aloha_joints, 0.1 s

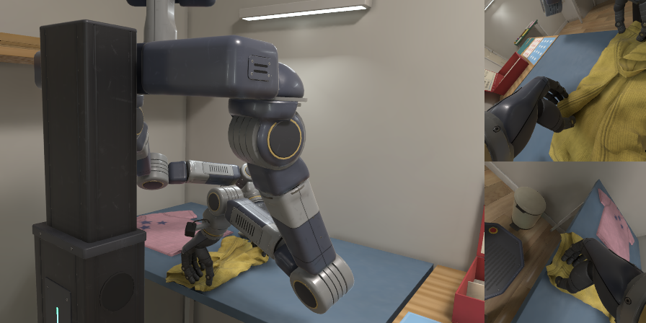R joints 22 25 -94 108 26 -77 -15, 242 84 20, 11 -16 -98, -3 99 -17, 36, tips 15 21 124, 21 72 126, 4 72 125, -12 73 121, -28 75 109. L joints 27 58 -75 56 97 -82 -91, 491 79 34, -3 -7 -100, 39 92 -7, 44, tips 15 -19 125, 21 -77 125, 4 -78 126, -13 -76 122, -28 -78 109. Torso joints 582. Base. Camera -479 -601 484, 78 61 -16, 62 -78 4
[0.472, 1.007, -1.317, 0.982, 1.693, -1.433, -1.594, 0.46, 0.015, -0.019, 0.125, 0.021, -0.077, 0.125, 0.004, -0.078, 0.126, -0.013, -0.076, 0.122, -0.028, -0.078, 0.109, 0.381, 0.429, -1.634, 1.884, 0.461, -1.341, -0.267, 0.37, 0.015, 0.021, 0.124, 0.021, 0.072, 0.126, 0.004, 0.072, 0.125, -0.012, 0.073, 0.121, -0.028, 0.075, 0.109, 0.582, 0.000, 0.000, 0.000]

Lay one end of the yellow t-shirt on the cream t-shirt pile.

[0.472, 1.007, -1.316, 0.981, 1.693, -1.433, -1.594, 0.37, 0.016, -0.027, 0.124, 0.021, -0.072, 0.125, 0.004, -0.075, 0.125, -0.013, -0.071, 0.122, -0.028, -0.074, 0.109, 0.377, 0.430, -1.633, 1.873, 0.462, -1.343, -0.270, 0.39, 0.015, 0.021, 0.124, 0.022, 0.074, 0.126, 0.004, 0.073, 0.126, -0.012, 0.073, 0.121, -0.028, 0.075, 0.109, 0.582, 0.000, 0.000, 0.000]
